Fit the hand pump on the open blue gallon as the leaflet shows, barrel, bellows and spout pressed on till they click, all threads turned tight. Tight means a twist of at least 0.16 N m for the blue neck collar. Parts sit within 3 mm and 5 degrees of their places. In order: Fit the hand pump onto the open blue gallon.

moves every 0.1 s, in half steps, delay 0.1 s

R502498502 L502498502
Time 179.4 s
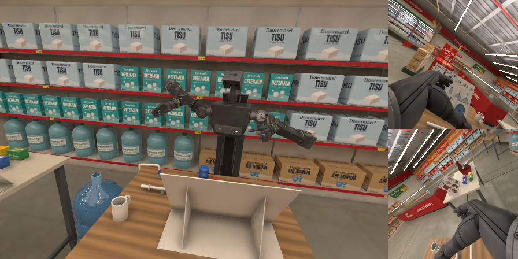C518 R455556498491526404404524516081t513490603i518589604m503590605r489590602l476588586e456529604 L578570465404517480482513598081t513510603i518411604m503411605r489410602l476412586e681596520

R500496502 L502496502
R500486502e500486498 L502486502e500488500
R500470502e500472498 L500472502e498474500
R502454502e500456500 L500454502e498456500
R501440504e502446500 L500440502e499446496
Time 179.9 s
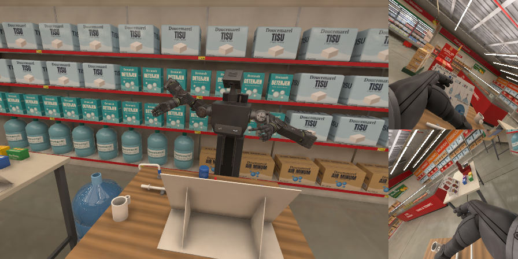C518 R455554498491526404404524516081t513490603i518589604m503590605r489590602l476588586e456527604 L578568465404517480482513598081t513510603i518411604m503411605r489410602l476412586e681594520

R502434502e502442500 L502434502e499440496
R500432502e504440501 L502434502e499440496
R500440502e502442500 L502440502e500444498
R502444502e500444500 L500444502e500446498
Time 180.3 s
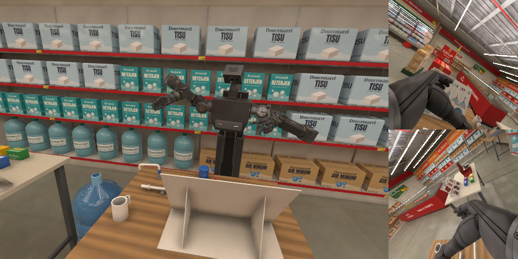C518 R455544498491526404404524516081t513490603i518589604m503590605r489590602l476588586e456518605 L578558465404517480482513598081t513510603i518411604m503411605r489410602l476412586e680585519

R502446502e500446498 L500444502e500446500
R502444502e500446498 L500444502e500446500
R500444502e500446500 L502444502e500446500
R499446504e500446500 L502446502e500448500
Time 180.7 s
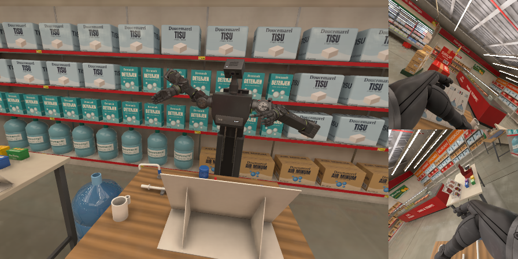C518 R455534498491526404404524516081t513490603i518589604m503590605r489590602l476588586e456507605 L578548465404517480482513598081t513510603i518411604m503411605r489410602l476412586e680574519

R499448504e498446500 L502448502e500448502
R502444502e500444498 L500444502e500446500
R502444502e500444498 L500444502e500446500
R502446502e500446498 L500446502e500448500
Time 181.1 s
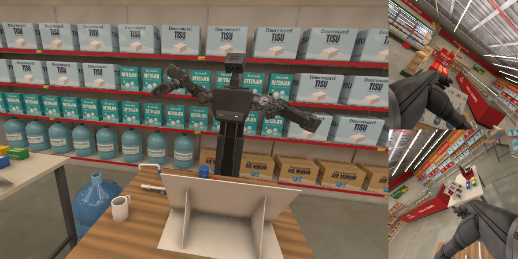C518 R455525498491526404404524516081t513490603i518589604m503590605r489590602l476588586e456498605 L578539465404517480482513598081t513510603i518411604m503411605r489410602l476412586e680565519

R500456502e496450497 L502454502e499452504
R500468502e497460495 L501468504e501464506
hold
hold
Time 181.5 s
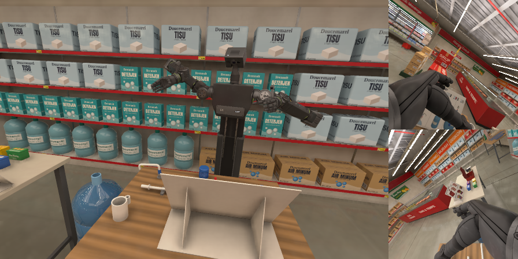C518 R455519498491526404404524516081t513490603i518589604m503590605r489590602l476588586e456491604 L578533465404517480482513598081t513510603i518411604m503411605r489410602l476412586e681559520

hold
R502498502
hold
hold
B503500504
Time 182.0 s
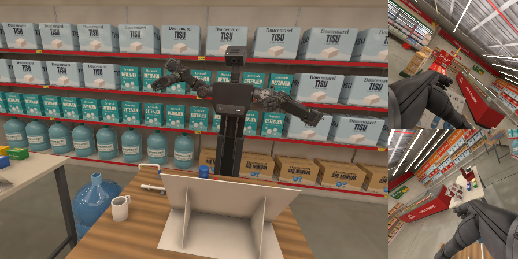C518 R455518498491526404404524516081t513490603i518589604m503590605r489590602l476588586e456491604 L578532465404517480482513598081t513510603i518411604m503411605r489410602l476412586e681558520

B513502515
B526504530
B536505541
R500504484 B539506544
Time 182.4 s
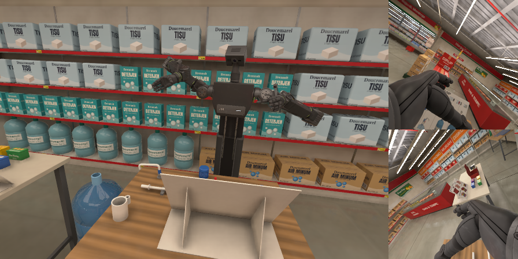C518 R461518481498526403403524508081t513490603i518589604m503590605r489590602l476588586e453491585 L586532457405517472474513596081t513510603i518411604m503411605r489410602l476412586e684558519

B534505538
B521503525
hold
L500490524
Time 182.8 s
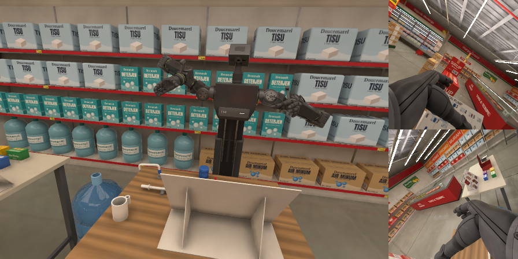C518 R468519458506527404403524501081t513490603i518589604m503590605r489590602l476588586e452491567 L595533445408517465467512594081t513510603i518411604m503411605r489410602l476412586e688558518

hold
hold
hold
hold
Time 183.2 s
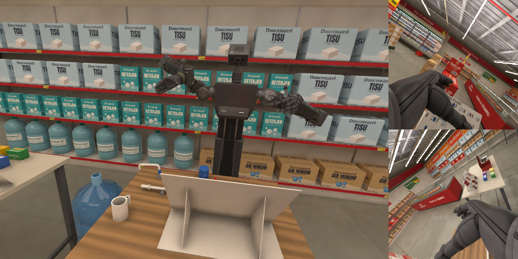C518 R468518462506526404403524501081t513490603i518589604m503590605r489590602l476588586e453491567 L594532448408517465467513594081t513510603i518411604m503411605r489410602l476412586e687558518

hold
hold
hold
hold
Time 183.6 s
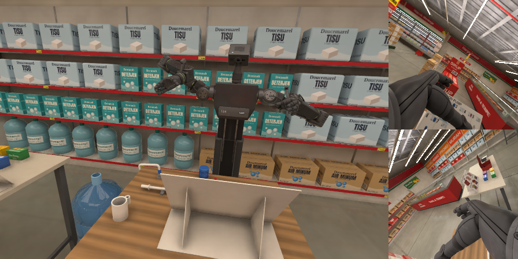C518 R468518462506526404403524501081t513490603i518589604m503590605r489590602l476588586e452491567 L595532448408517465467513594081t513510603i518411604m503411605r489410602l476412586e688558518

hold
hold
hold
hold
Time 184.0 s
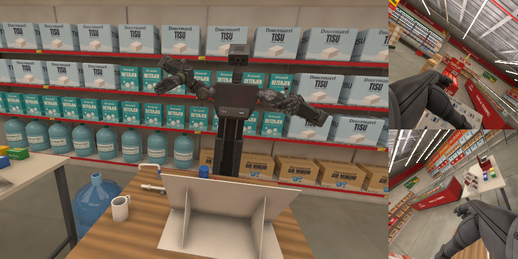C518 R468518461506526404403524501081t513490603i518589604m503590605r489590602l476588586e452491567 L595533447408517465467513594081t513510603i518411604m503411605r489410602l476412586e688558518

hold
Ri501500500r500487501l500496502
Ri502500500m501500500r500463494l502476506
Rm502500500r502447471l505451493
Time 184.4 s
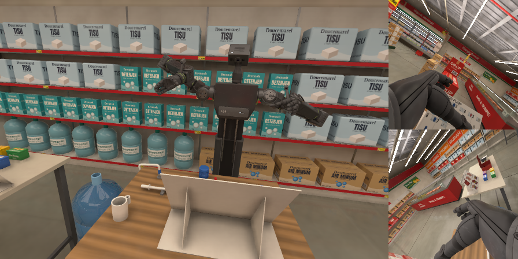C518 R468518462506526404403524501081t513490603i518589604m503590605r489583603l476585587e452491567 L595532448408517465467513594081t513510603i518411604m503411605r489410602l476412586e688558518

Rr502458456l506450469
Rr502482463l504471462
Rr501497482l501493472
Rl500500488
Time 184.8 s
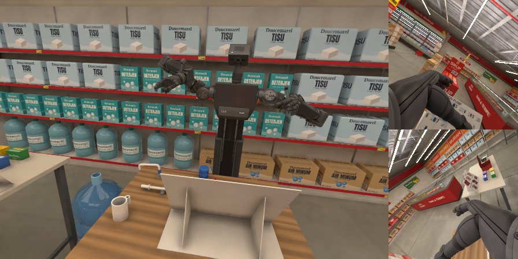C518 R468518462506526404403524501081t513489603i520589604m505590605r492534559l482533555e452491567 L595532448408517465467513594081t513510603i518411604m503411605r489410602l476412586e688558518

R500500502r500500496l500500495
R500506500501500494500
R498514498502500486500r500500498
R499534494502498470500r500500499
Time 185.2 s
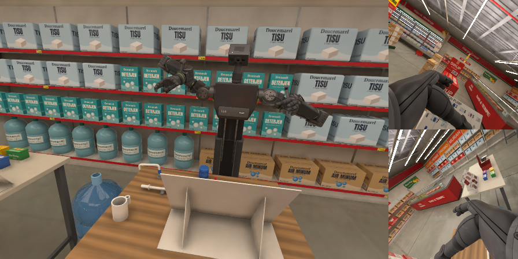C518 R468519461506526404404527501081t513489603i520589604m505590605r492534556l482533550e452492566 L595532448408517465467513594081t513510603i518411604m503411605r489410602l476412586e688558518

R497554490505498452500
R502578486506498430500
R504596484507498412500
R512608488507500398500
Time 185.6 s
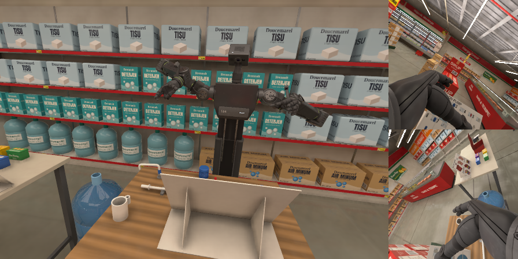C518 R469530459516525405418557501081t513489603i520589604m505590605r492534556l482533550e448499565 L595532448408517465467513594081t513510603i518411604m503411605r489410602l476412586e688558518

R517610492508502390500
R524606500507506384500
R529600506505508383500
R535590511503510381500
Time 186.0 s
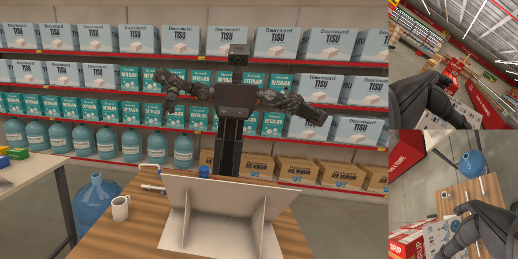C518 R472547458527515405467594506081t513489603i520589604m505590605r492534556l482533550e442515566 L594532447408517465467513594081t513510603i518411604m503411605r489410602l476412586e688558518

R538580514501512383500
R540570516501516383500
R540562516501518383500
R542556518501520383500
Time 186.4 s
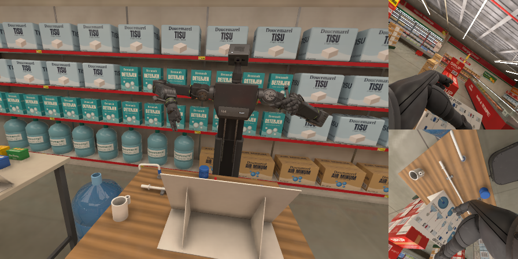C518 R478559459523499403531595506081t513489603i520589604m505590605r492534556l482533550e439533571 L594532448408517465467513594081t513510603i518411604m503411605r489410602l476412586e688558518

R542550518499524385500
R544544519501526385500
R546540517501528385500
R553540512503528385500
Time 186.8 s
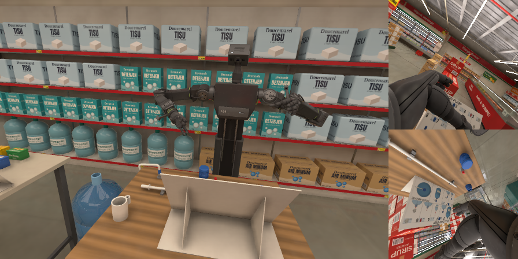C518 R483566461507490401578563499081t513489603i520589604m505590605r492534556l482533550e441545575 L594532448408517465467513594081t513510603i518411604m503411605r489410602l476412586e688558518

R560540507506530388500
R571542500512530389500
R584546494516528389500
R603554485524524392500
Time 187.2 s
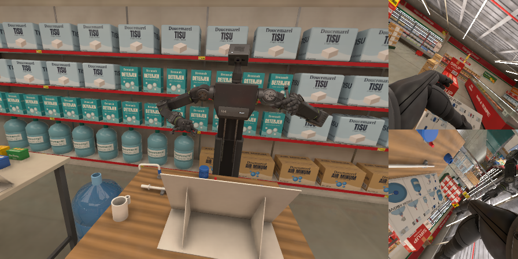C518 R492573462485497401599505485081t513489603i520589604m505590605r492534556l482533550e447565578 L594532448408517465467513594081t513510603i518411604m503411605r489410602l476412586e688558518

R621558477531518399500
R634560471537510414500
R642560470540502431500
R646556471542494448500
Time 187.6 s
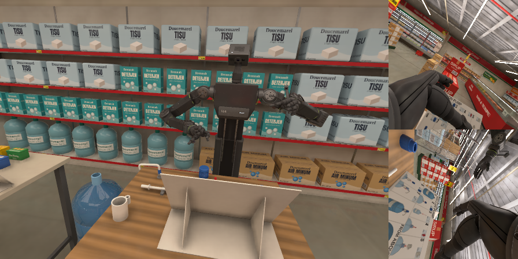C518 R513585457480527406583454470081t513489603i520589604m505590605r492534556l482533550e456582564 L595532447408517465467513594081t513510603i518411604m503411605r489410602l476412586e687558518

R648552471540488459500
R647550473541484470500
R649550475539480479500
R649550477540478488500
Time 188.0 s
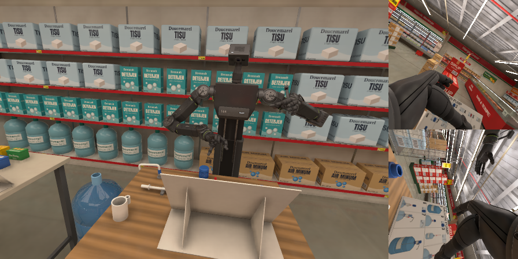C518 R538594452494550413575445463081t513489603i520589604m505590605r492534556l482533550e466590548 L595532447408517465467513594081t513510603i518411604m503411605r489410602l476412586e688558518

R649550479539476496500
R646552481540474502500
R646556483539474508500
R644560483540474516500e583466373
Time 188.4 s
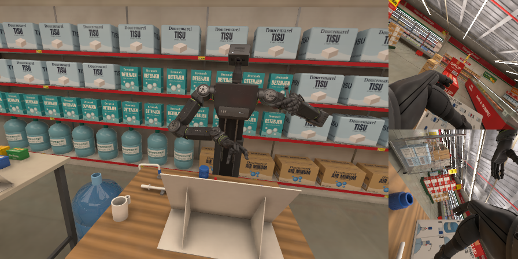C518 R562604449505568426579452462081t513489603i520589604m505590605r492534556l482533550e478591529 L595532447408517465467513594081t513510603i518411604m503411605r489410602l476412586e688558518

R640566482543474524500e594454370
R628570478543474535500
R615572474545476541500
R589562473541482540500
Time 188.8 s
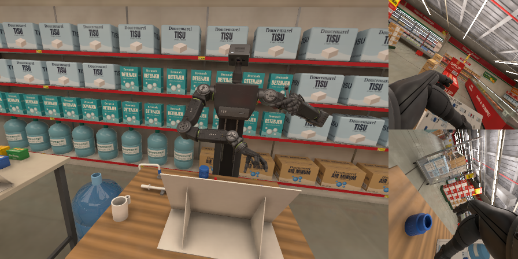C518 R584616446501584445590475464081t513489603i520589604m505590605r492534556l482533550e494584509 L595532447408517465467513594081t513510603i518411604m503411605r489410602l476412586e688558518

R562548475533490537500
R537530481524494528500
R520518487515498520500
hold
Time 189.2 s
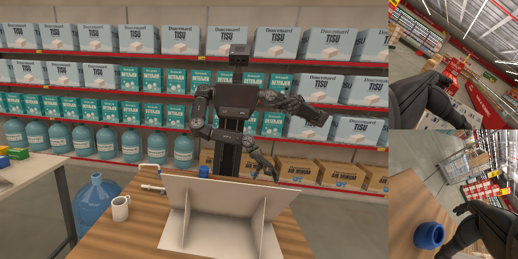C518 R592623443488590459594497467081t513489603i520589604m505590605r492534556l482533550e508576500 L595532447408517465467513594081t513510603i518411604m503411605r489410602l476412586e687558518

hold
hold
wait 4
R497498504
hold
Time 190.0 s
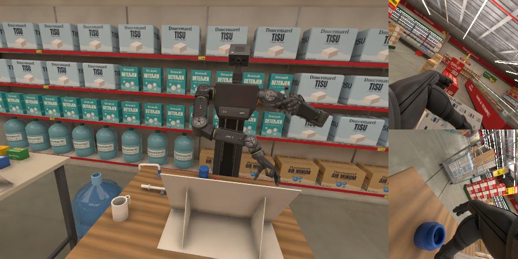C518 R593624443486591460594500467081t513489603i520589604m505590605r492534556l482533550e510575499 L595532447408517465467513594081t513510603i518411604m503411605r489410602l476412586e688558518

hold
R498498502
hold
R498498502
R498500502t500502500i500496501m500498500
R494516501t500505501i500492501m500495500
R490536499
R486550496t500508501i500495500m500495500
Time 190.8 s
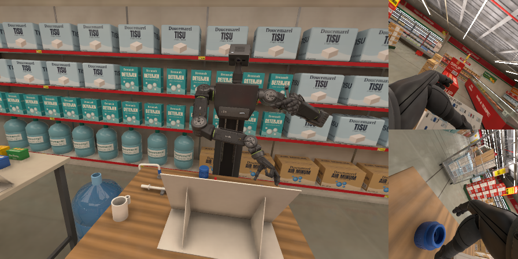C518 R592625442486591460594500467080t513493604i520583605m505586605r492534556l482533550e510576500 L595532447408517465467513594081t513510603i518411604m503411605r489410602l476412586e688558518

R487556494i500495500m500495500
R486556496t500506500i500495500m500495500
R486552496t500504500i500495500m500495500
R488542498t500504500i500495500m500495500
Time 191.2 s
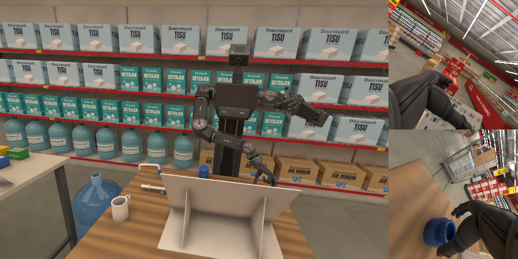C518 R591633441486591460594500467067t513500605i520577605m505581605r492534556l482533550e511578502 L595532447408517465467513594081t513510603i518411604m503411605r489410602l476412586e688558518

R490530499t500505500i500495500m500495500
R494516499t500505500i500495500m500495500
R496508501t500505500i500495500m500495500
Rt500499500i501500500m500495500
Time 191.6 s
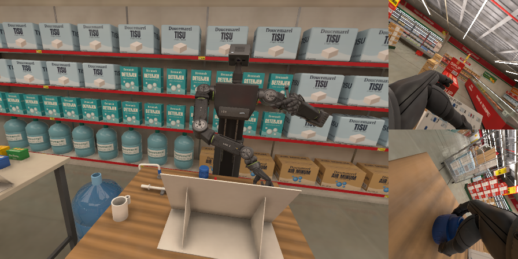C518 R589639441486591460594500467056t513505604i520572605m505575605r492534556l482533550e511580503 L595532447408517465467513594081t513510603i518411604m503411605r489410602l476412586e688558518

Rt500499500m500495500
Rt500503500i500499500m500499500
Rt501513500i499494500m500497500r500500499l501500499
Rt501522498i499490500m500493499r500500497l501500498
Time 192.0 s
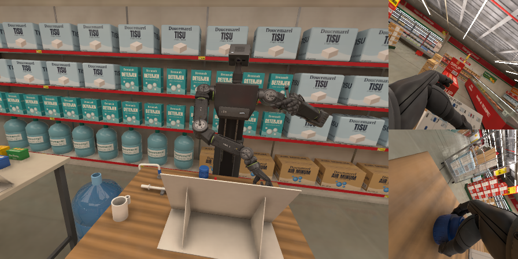C518 R589639441486591460594500467055t512505604i520572605m505572605r492534555l482533550e511581503 L595532447408517465467513594081t513510603i518411604m503411605r489410602l476412586e687558518

Rt502525497i499488499m500490498
Rl501500498
R500498502t502524497i499486499m500488498r500500498l501500498
R500486502r500500498
R500472502r500500498l500500498
R498442502
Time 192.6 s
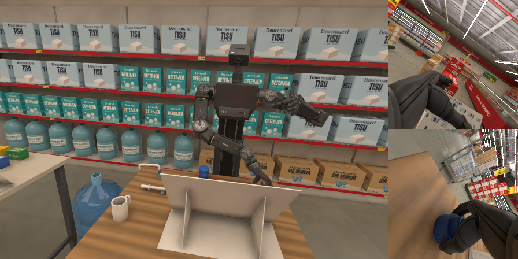C518 R589638441486591460594500467052t512506605i520571605m505571605r492534552l483533547e511580503 L595532447408517465467513594081t513510603i518411604m503411605r489410602l476412586e688558518

R498412502i499487499r500500498l500500498e479460475
R498388502e476450470
R500376502
R498390502r500501498l500501499
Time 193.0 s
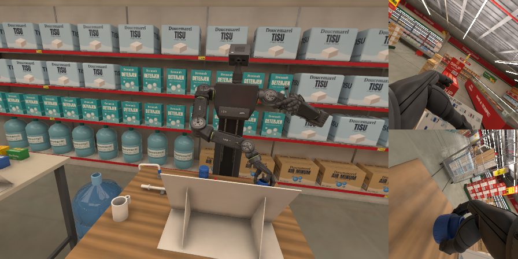C518 R589627441486591460594500467052t512506605i520571605m505571605r492534550l482533545e508576500 L595532447408517465467513594081t513510603i518411604m503411605r489410602l476412586e688558518

R500414502
R499448504
R499472504
Rr499501499l500501499
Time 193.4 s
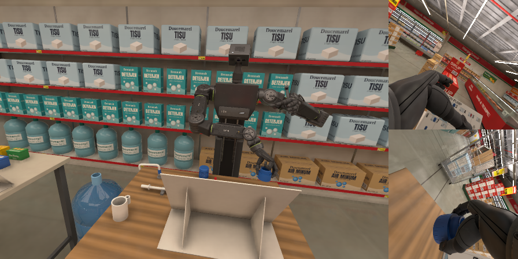C518 R589612441486591460594500467052t512506605i521571605m505571605r492535548l482534544e506570497 L595532447408517465467513594081t513510603i518411604m503411605r489410602l476412586e688558518

R498494502
hold
hold
B500498500
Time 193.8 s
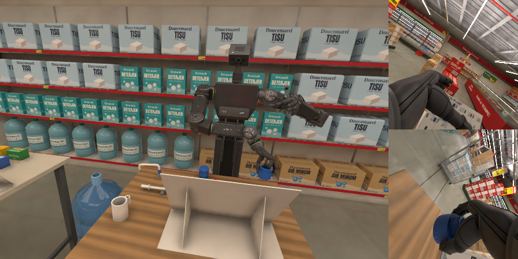C518 R589611441486591460594500467052t512506605i521571605m505571605r491536547l482535543e506569497 L595532447408517465467513594081t513510603i518411604m503411605r489410602l476412586e688558518

B502492498
B505483495
B508472492
B510462490
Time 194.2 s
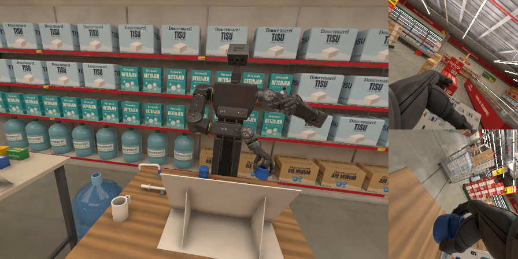C518 R581611440485591460594500465052t512506605i521571605m505571605r491536547l482535543e497569497 L587533447407517466468513594081t513510603i518411604m503411605r489410602l476412586e679559515

B512453488
B513446485
B515440484
B516437483
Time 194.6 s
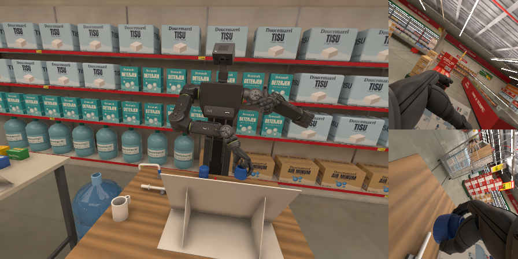C518 R551611438484591461592500461052t512506605i521571605m505571605r491536547l482535543e471569499 L557532445406517470472513595081t513510603i518411604m503411605r489410602l476412586e654559510

B516435483
B516435482
B516437483
B515440484
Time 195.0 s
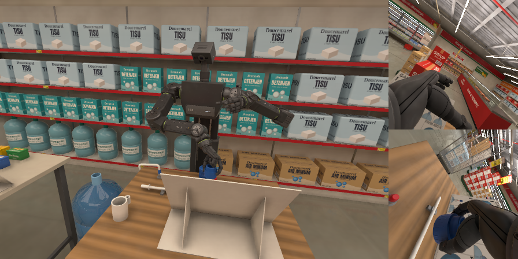C518 R515611438482591462590500457052t512506605i521571605m505571605r491536547l482535543e438569503 L522532444405517475477513597081t513510603i518411604m503411605r489410602l476412586e622558504

B514445486
B512453487
B510461489
B508470492
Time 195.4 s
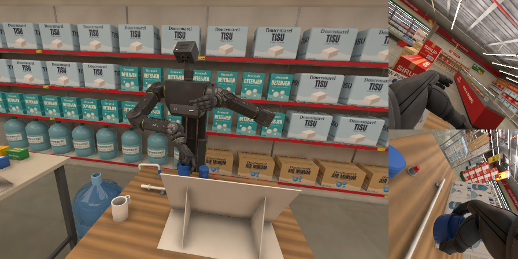C518 R488611439480591463588500453052t512506605i521571605m505571605r491536547l482535543e414569507 L494532445404517479481513597081t513510603i518411604m503411605r489410602l476412586e598558501

B505480495
B502491497
hold
hold
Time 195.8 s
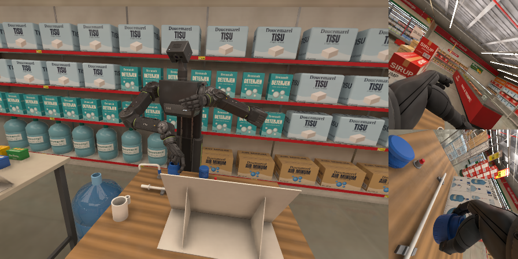C518 R481611440480591463588500452052t512506605i521571605m505571605r491536547l482535543e408569508 L487532446404517480482513598081t513510603i518411604m503411605r489410602l476412586e591558501

hold
hold
hold
hold
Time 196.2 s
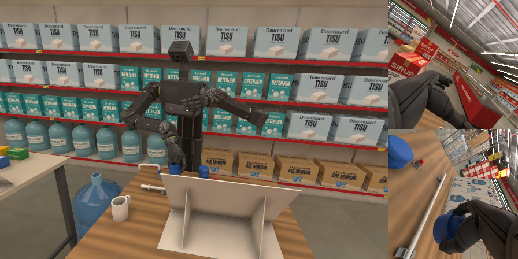C518 R482611439480591463588500452052t512506605i521571605m505571605r491536547l482535543e408569508 L489532445403517480482513598081t513510603i518411604m503411605r489410602l476412586e591558500

hold
hold
R483500508500498500500
R460502512500496500500
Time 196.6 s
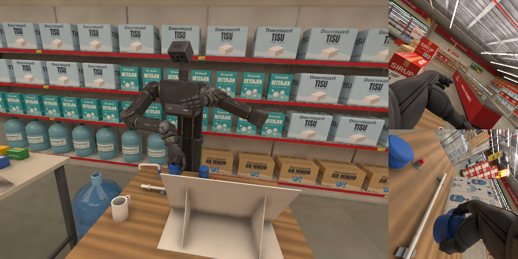C518 R482611440480591463588500452052t512506605i521571605m505571605r491536547l482535543e408569508 L489532445403517480482513598081t513510603i518411604m503411605r489410602l476412586e591558500

R424504519500492500500
R395506527500490500500
R372508532500486500500
R359510536502486500500
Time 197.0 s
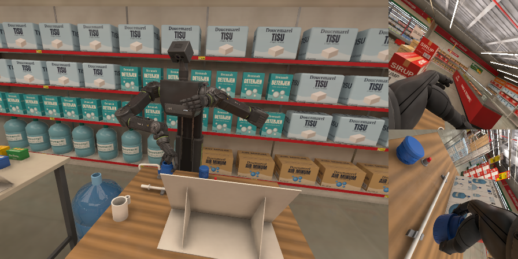C518 R470612442481590462590500456052t512506605i521571605m505571605r491536547l482535543e399569511 L489532445403517480482513598081t513510603i518411604m503411605r489410602l476412586e591558500

R353512537502484500500
R353512537502484500500
R351512537502484500500e404464575
R353510537502486498500e412460576
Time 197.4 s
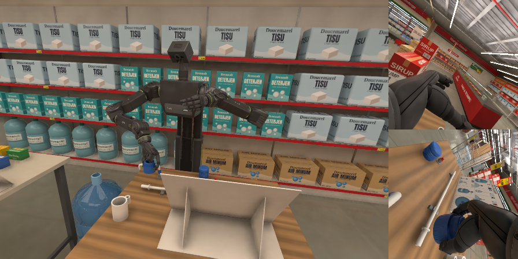C518 R447614448485591461593500464052t512506605i521571605m505571605r491536547l482535543e381566522 L489532445403517480482513598081t513510603i518411604m503411605r489410602l476412586e591558501

R351510537502486498500
R351510537500486500500
R351510537500486500500
R351510537500484500500
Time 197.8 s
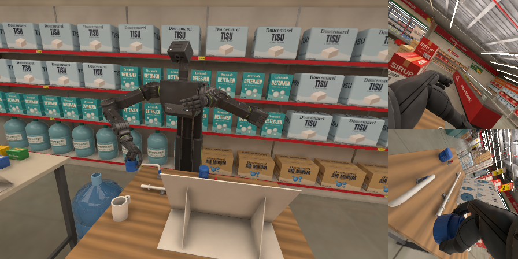C518 R421616454488591460596500473052t512506605i521571605m505571605r491536547l482535543e366560538 L488532445403517480482513598081t513510603i518411604m503411605r489410602l476412586e591558501

R353510537502484500500
R353510535502484500500
R355512535500486500500
R355514535500486500500
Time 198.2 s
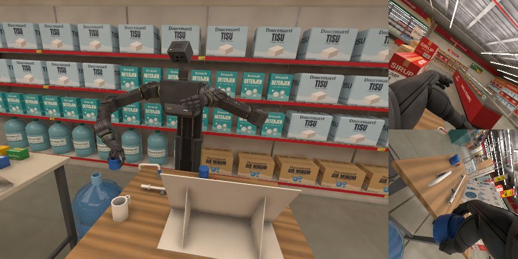C518 R397618460492591460598500481052t512506605i521571605m505571605r491536547l482535543e361559549 L488532445403517480482513598081t513510603i518411604m503411605r489410602l476412586e591558501

R360522534500486500500e492502527
R372532534500484500500e499506510
R403540524500486500500
R439542517500488502500
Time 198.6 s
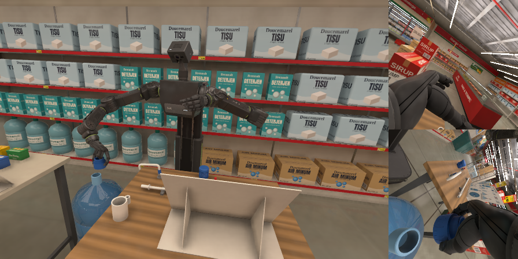C518 R376623465496591459599500490052t512506605i521571605m505571605r491536547l482535543e360560552 L488532445404517480482513598081t513510603i518411604m503411605r489410602l476412586e591558501

R471530508
hold
hold
hold
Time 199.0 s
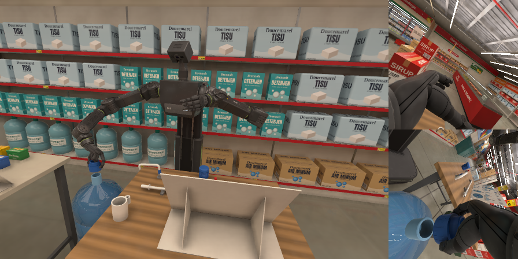C518 R372627465497591459600501493052t512506605i521571605m505571605r491536547l482535543e361562551 L488532445403517480482513598081t513510603i518411604m503411605r489410602l476412586e591558501

hold
R497510508
R494522511
R489536517
R489540519
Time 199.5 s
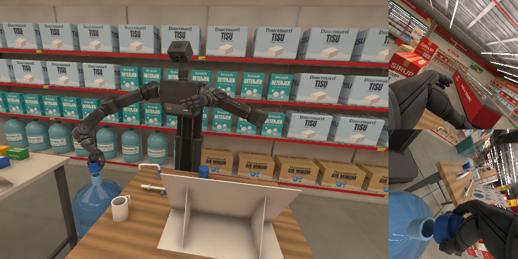C518 R372629466496591459600501493052t512506605i521571605m505571605r491536547l482535543e361562551 L488532445403517480482513598081t513510603i518411604m503411605r489410602l476412586e591558501

R491538517
R497528510
R499522506
R500518502
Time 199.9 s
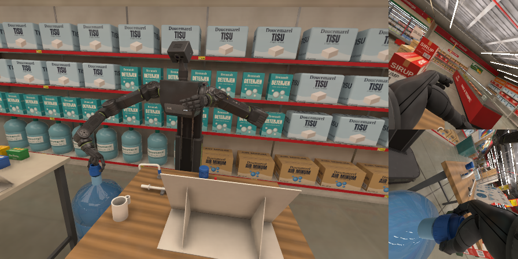C518 R370635468496591459600501493052t512506605i521571605m505571605r491536547l482535543e363566551 L488532445404517480482513598081t513510603i518411604m503411605r489410602l476412586e591558501

R502520502
R502522502
R502524502
R500526502
